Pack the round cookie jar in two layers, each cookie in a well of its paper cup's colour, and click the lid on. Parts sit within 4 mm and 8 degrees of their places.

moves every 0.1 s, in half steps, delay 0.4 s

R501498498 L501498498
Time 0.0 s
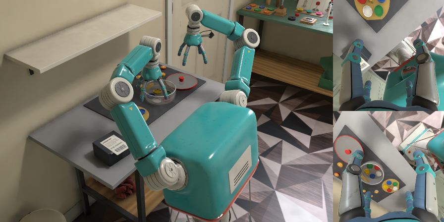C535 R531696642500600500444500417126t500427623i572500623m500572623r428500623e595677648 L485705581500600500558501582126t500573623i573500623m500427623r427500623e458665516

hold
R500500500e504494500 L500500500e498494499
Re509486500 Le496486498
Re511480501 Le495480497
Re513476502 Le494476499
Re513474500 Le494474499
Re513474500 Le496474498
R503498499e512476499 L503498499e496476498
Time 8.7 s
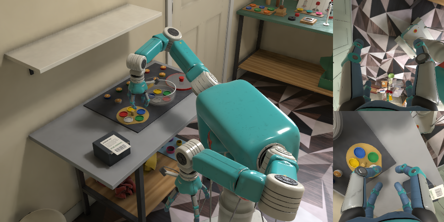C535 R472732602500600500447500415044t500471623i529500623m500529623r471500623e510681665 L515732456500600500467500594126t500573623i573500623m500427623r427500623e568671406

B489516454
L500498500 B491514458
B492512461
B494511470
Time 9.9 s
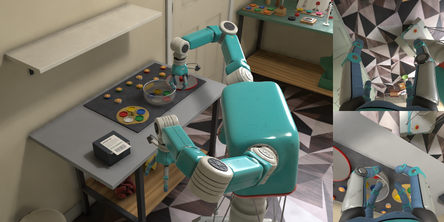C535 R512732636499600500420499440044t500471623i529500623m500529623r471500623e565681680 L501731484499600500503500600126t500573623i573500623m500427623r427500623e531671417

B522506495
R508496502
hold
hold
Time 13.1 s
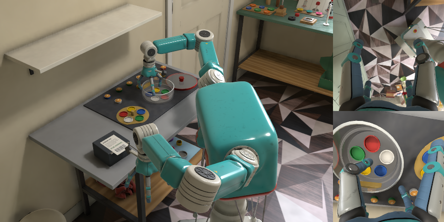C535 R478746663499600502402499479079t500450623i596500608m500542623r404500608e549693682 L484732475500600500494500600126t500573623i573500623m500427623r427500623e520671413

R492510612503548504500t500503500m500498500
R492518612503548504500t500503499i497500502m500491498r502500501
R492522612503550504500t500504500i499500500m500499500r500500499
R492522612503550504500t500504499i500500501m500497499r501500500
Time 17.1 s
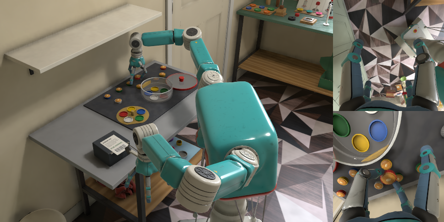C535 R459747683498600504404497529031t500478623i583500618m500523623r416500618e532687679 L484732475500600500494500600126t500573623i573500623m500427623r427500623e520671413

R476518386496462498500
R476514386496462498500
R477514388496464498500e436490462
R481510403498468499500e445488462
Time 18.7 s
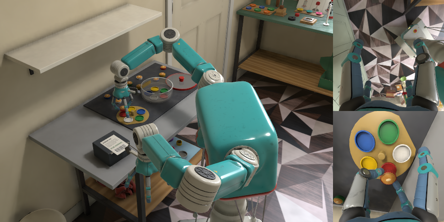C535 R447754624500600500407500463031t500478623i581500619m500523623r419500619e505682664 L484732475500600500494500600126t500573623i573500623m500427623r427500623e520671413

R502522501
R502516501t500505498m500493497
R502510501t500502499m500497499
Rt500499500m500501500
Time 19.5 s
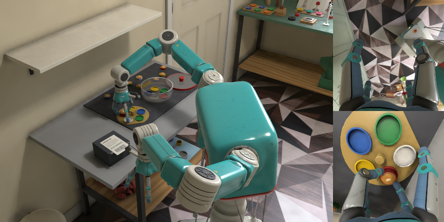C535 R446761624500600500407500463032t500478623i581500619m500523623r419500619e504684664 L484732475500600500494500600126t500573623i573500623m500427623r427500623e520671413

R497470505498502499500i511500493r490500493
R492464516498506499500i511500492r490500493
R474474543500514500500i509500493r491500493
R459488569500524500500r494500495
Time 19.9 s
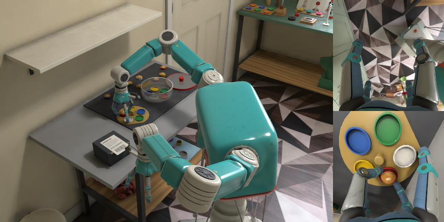C535 R446760624500600500407500463040t500474624i581500619m500527623r418500619e504684664 L484732475500600500494500600126t500573623i573500623m500427623r427500623e520671413

R446496587500530500500i504500496e487508494
R441498598502534501500r498500498e479510488
R439496601502534501500i504500496e470518483
R443498597500534500500r499500499e466524479
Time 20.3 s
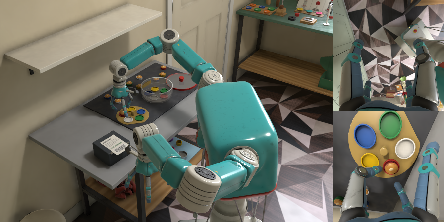C535 R442755630500600500405500470045t500471623i592500612m500529623r407500611e505684664 L484732475500600500494500600126t500573623i573500623m500427623r427500623e520671413

R449498584500530500500
R460496567502522501500
R475496541502514501500
R488496521502508501500
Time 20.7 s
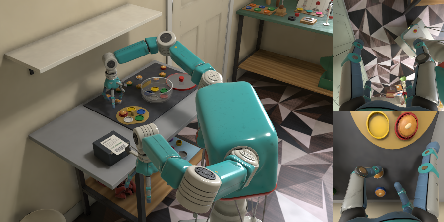C535 R429755651500600500400500495045t500471623i592500612m500529623r405500609e499688661 L484732475500600500494500600126t500573623i573500623m500427623r427500623e521671413

R496496507
hold
hold
hold
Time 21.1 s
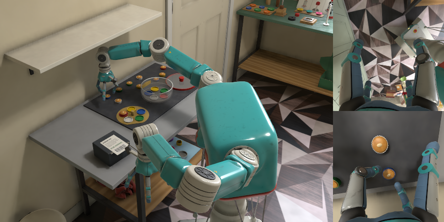C535 R421755663500600500400501509045t500471623i592500612m500529623r404500608e493692657 L484732475500600500494500600126t500573623i573500623m500427623r427500623e521671413

hold
R499506502
R497518501
R497528501
R500530500t500505500m500495500
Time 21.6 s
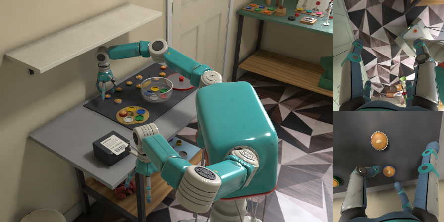C535 R421755664500600500401500510045t500471623i592500612m500529623r404500608e493693656 L484732475500600500494500600126t500573623i573500623m500427623r427500623e521671413

R502522501499500502500t500506500m500494500
R503510499t500506500m500494500
R502502501t500506500m500494500
R500498500t500506500m500497500
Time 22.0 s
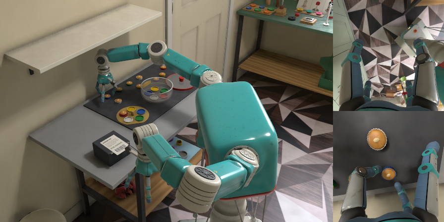C535 R420761664500600500401500510043t500472623i592500612m500528624r404500608e491696656 L484732475500600500494500600126t500573623i573500623m500427623r427500623e520671413

Rt500504498m500494498r501500501
R503496499t500506497i501500499m500491496r502500502
R507488495500496500500t500505497i499500501r504500504
R517476488500488500500t500507497i498500502m500489496r505500504
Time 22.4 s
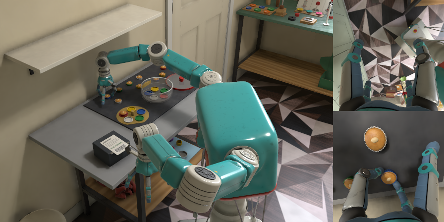C535 R420763664500600500401500511033t500478624i592500612m500524624r404500608e492696656 L484732475500600500494500600126t500573623i573500623m500427623r427500623e520671413

R542462469500472500500i498500502r505500504
R568454453500458500500m500490497r505500504e563448544
R585464441500446500500i498500501r506500504e571454546
R591482433498438499500e568472543
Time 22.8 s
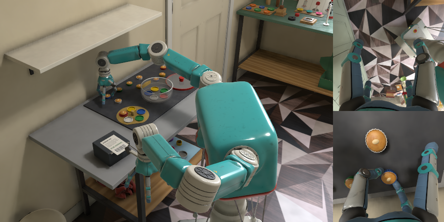C535 R421761663500600500400500506031t500478623i590500614m500523623r407500611e493694658 L484732475500600500494500600126t500573623i573500623m500427623r427500623e520671413

R594494431499436497500e562486537
R595498429500438500500m500490496r504500503e556490530
R595498429500438500500
R591498433499440497500
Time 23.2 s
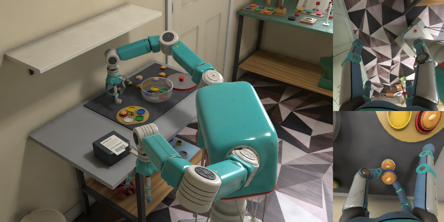C535 R438754651499600500405500468031t500478623i586500617m500523624r414500616e508685667 L484732475500600500494500600126t500573623i573500623m500427623r427500623e520671413

R578498442499448497500r500500499
R561498454498458499500
R539496470498474499500
R521498486501488498500r502500501
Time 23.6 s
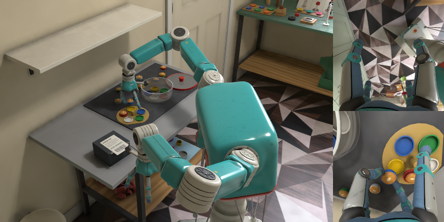C535 R459754636499600500429500429031t500478623i584500618m500523624r417500619e520684673 L484732475500600500494500600126t500573623i573500623m500427623r427500623e520671413

R509498495501496498500
R503498499
hold
hold
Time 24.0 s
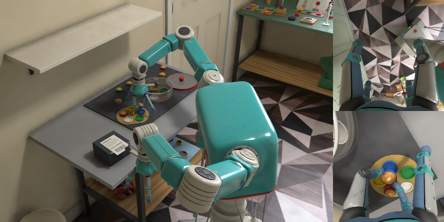C535 R468754629500600500446500416031t500478623i584500618m500523624r417500618e523684675 L484732475500600500494500600126t500573623i573500623m500427623r427500623e520671413

hold
R502506501
R501518503
R501526503
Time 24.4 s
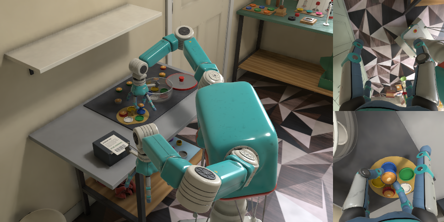C535 R468754629500600500447500415031t500478623i584500618m500523624r419500619e523684675 L484732475500600500494500600126t500573623i573500623m500427623r427500623e521671413

R500528500t500505498i503500498m500492497
R501520498t500502499i501500499m500497499
R502508501t500499500i501500500m500501500
R502502501t500498500m500502500
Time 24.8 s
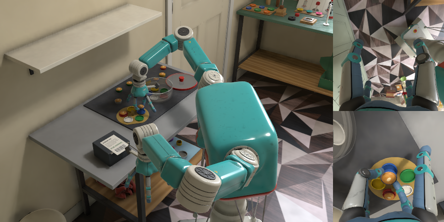C535 R468758629500600500447500415031t500478623i584500618m500523624r420500619e522685675 L484732475500600500494500600126t500573623i573500623m500427623r427500623e521671413

Rt500497500i501500499m500503500
R500494500t500496500m500504500
R502486501t500495500i506500496m500506500r492500496
R504466502i509500493m500504500r490500494
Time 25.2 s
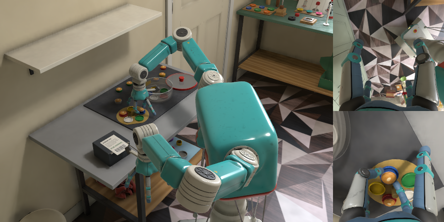C535 R468761629500600500447500415034t500477623i584500619m500524624r420500619e521685674 L484732475500600500494500600126t500573623i573500623m500427623r427500623e521671413

R505448509i509500493r489500492
R509438531i504500497m500500499r493500494
R515438559r492500494
R523456585500502500500i503500497
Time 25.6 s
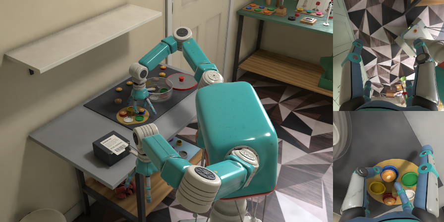C535 R468758629500600500446500416044t500471624i589500615m500529624r412500616e522685675 L484732475500600500494500600126t500573623i573500623m500427623r427500623e521671413

R529478604502504501500i503500497
R531492613i503500497r498500498
R530496615502502501500
R529498613502502501500i504500497
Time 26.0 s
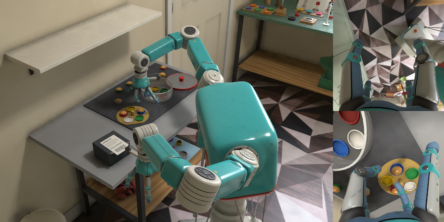C535 R470747638500600500447500416045t500471623i592500612m500529623r407500612e529685677 L484732475500600500494500600126t500573623i573500623m500427623r427500623e520671413

R529498613503504499500e548518506
R529498613e540518504
R529498613502502501500i503500497e532514503
R531500613i503500497
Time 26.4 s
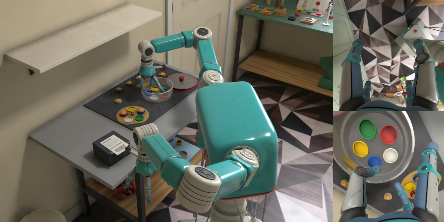C535 R477746666499600501444500417045t500471623i592500612m500529623r404500609e549689681 L484732475500600500494500600126t500573623i573500623m500427623r427500623e520671413

R529502613502502501500
R529510613503504499500i502500498
R527516612
R527520612502502501500
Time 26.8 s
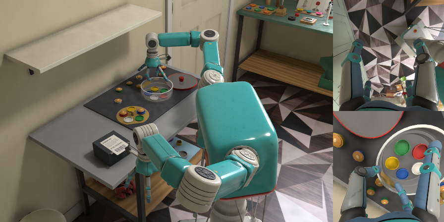C535 R482746688499600502443501418045t500471623i594500611m500529623r404500609e555692682 L484732475500600500494500600126t500573623i573500623m500427623r427500623e521671413

R529522613
R528522610502502501500i502500498
R527520607504504502500
R524512592
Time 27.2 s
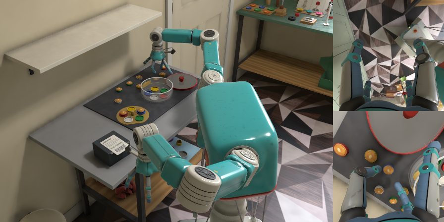C535 R489749716499600503441502419045t500471623i593500611m500529623r404500609e555691682 L484732475500600500494500600126t500573623i573500623m500427623r427500623e520671413

R519504574i502500498
R510500547i504500496
R505498525504500502500
hold
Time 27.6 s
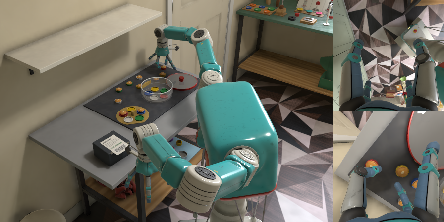C535 R494754738498600504439502421045t500471623i592500612m500529623r404500609e542691681 L484732475499600500494500600126t500573623i573500623m500427623r427500623e521671413

hold
R500498500
hold
R500498500
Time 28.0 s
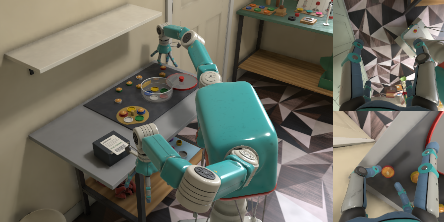C535 R496755745498600506439503421045t500470623i592500612m500529623r404500609e535692681 L484732475500600500494500600126t500573623i573500623m500427623r427500623e521671413

hold
hold
hold
hold
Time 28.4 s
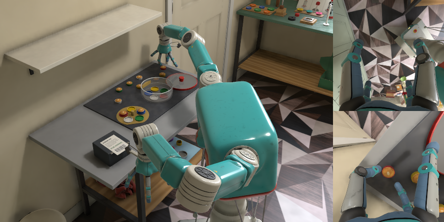C535 R495755745497600506439503421045t500470623i592500612m500529623r404500609e535692681 L484732475500600500494500600126t500573623i573500623m500427623r427500623e520671413

hold
R503500499
hold
R502498501
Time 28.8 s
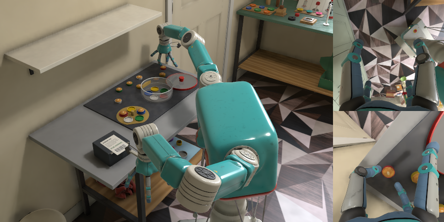C535 R495755745497600506439503421045t500470623i592500612m500529623r404500609e535692681 L484732475500600500494500600126t500573623i573500623m500427623r427500623e520671413

hold
hold
R497506501
R494518504502500501500
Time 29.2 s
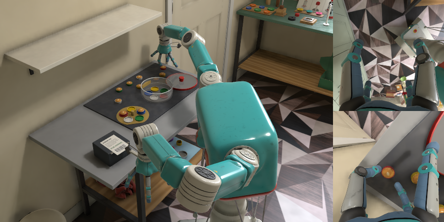C535 R496755745497600506439503421045t500470623i592500612m500529623r404500609e535692681 L484732475500600500494500600126t500573623i573500623m500427623r427500623e520671413

R491528505e493518501
R494530504502500501500t500505499m500496500
R499524502t500506499
R498510499t500505500m500496500
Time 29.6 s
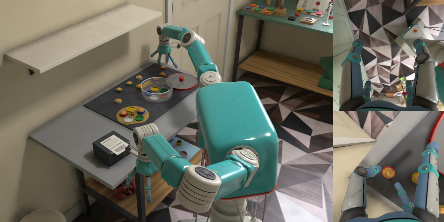C535 R495757746497600506439503421045t500470623i592500612m500529623r404500609e533693681 L484732475500600500494500600126t500573623i573500623m500427623r427500623e520671413

R500502500t500504500m500496500
Rt500504500m500496500
Rt500505500m500496500
R503496499t500501499m500497499
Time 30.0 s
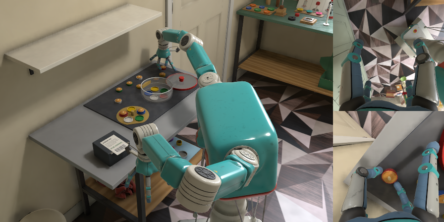C535 R494763746497600507439504421036t500476623i592500612m500526623r404500609e532696681 L484732475500600500494500600126t500573623i573500623m500427623r427500623e520671413

R504490493t500504498i502500498m500492497r504500503
R503482479i499500500r505500504
R503460453498502499500t500506498i498500502m500492497r505500504
R504438424i498500501r505500504
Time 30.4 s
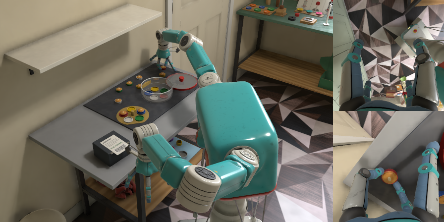C535 R494763746497600507439504421032t500478624i592500612m500524623r404500609e532696681 L484732475500600500494500600126t500573623i573500623m500427623r427500623e520671413

R505430404498500499500i499500500r505500504
R507434392i499500500r506500504
R504458388496500498500i495500503r506500504
R503480385i494500504r506500503
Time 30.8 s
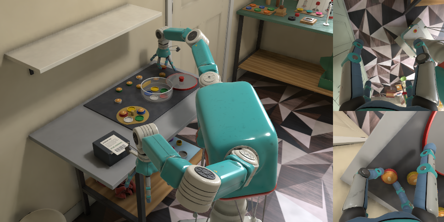C535 R494757738498600506439503421031t500478623i589500615m500523623r409500612e540691681 L484732475500600500494500600126t500573623i573500623m500427623r427500623e520671413

R504494384496498498500e546502494
R505498386496498498500
R505500386494500499500
R505500386
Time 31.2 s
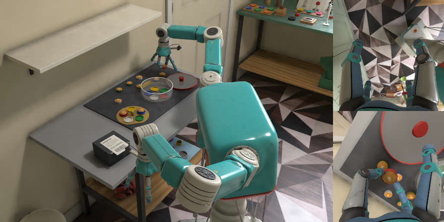C535 R495745712498600505439503421031t500478623i585500617m500523623r416500617e563687680 L484732475500600500494500600126t500573623i573500623m500427623r427500623e520671413

R503502385496500498500
R502504392496500498500e502504501
R502504410
R503500430496500498500
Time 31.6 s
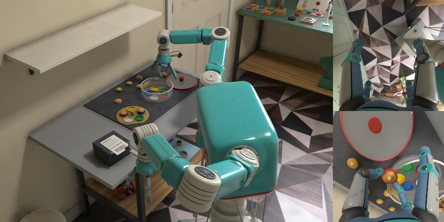C535 R496745690499600503439501421031t500478623i582500619m500523623r419500618e569687679 L484732475500600500494500600126t500573623i573500623m500427623r427500623e520671413

R502500456
R502500479
R502498492
hold
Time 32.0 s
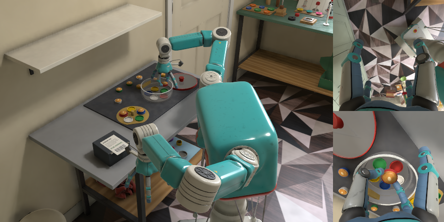C535 R497746667500600501439501421031t500478623i582500619m500523623r419500618e569687679 L484732475500600500494500600126t500573623i573500623m500427623r427500623e520671413

hold
hold
hold
hold
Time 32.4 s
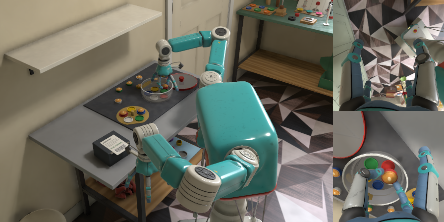C535 R497746664500600500439500421031t500478623i582500619m500523623r419500618e568687679 L484732475500600500494500600126t500573623i573500623m500427623r427500623e520671413

hold
R499496502
hold
hold
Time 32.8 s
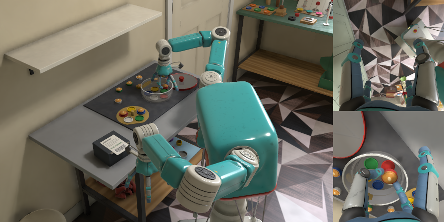C535 R497746664500600500439500421031t500478623i582500619m500523623r419500618e568687679 L484732475500600500494500600126t500573623i573500623m500427623r427500623e520671413

hold
R499504502499498502500
R496512503
R496526504
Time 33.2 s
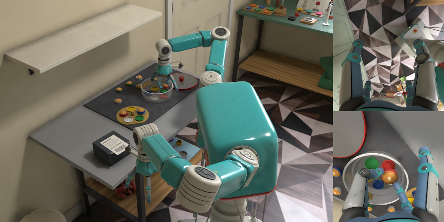C535 R497746664500600500439500421031t500478623i582500619m500523623r419500618e568687679 L484732475500600500494500600126t500573623i573500623m500427623r427500623e520671413

R496538504
R497540505
R499538502500498500500
R500530500
